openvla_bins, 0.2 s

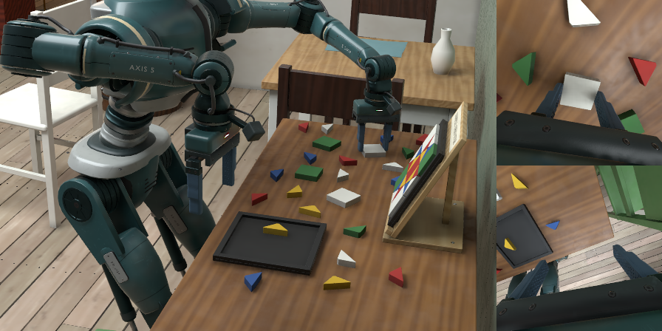R -60 44 1349, -2 91 41, -42 37 -83, 110. L 321 -50 2061, -2 91 41, -99 3 -13, 54. Base. Camera 818, 2 -91 -41

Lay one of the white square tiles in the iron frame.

128 128 128 128 128 128 255 128 123 125 128 128 128 116 128 128 128
